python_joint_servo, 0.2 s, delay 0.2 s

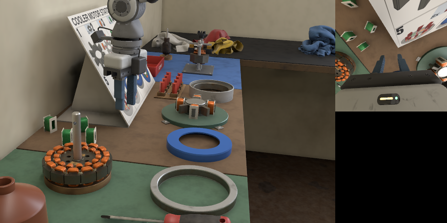R joints 11 49 80 0 51 16, 687 -126 79, 0 0 -100, -45 -89 0, 36. Torso joints 481. Camera 581 747 382, 1 -94 -34, -100 -2 5
arm.servo_j([0.198, 0.857, 1.390, -0.002, 0.893, 0.275])
arm.gripper.move(0.036)
torso.move(0.481)

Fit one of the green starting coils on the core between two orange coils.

arm.servo_j([0.089, 1.011, 1.077, 0.005, 1.047, -0.065])
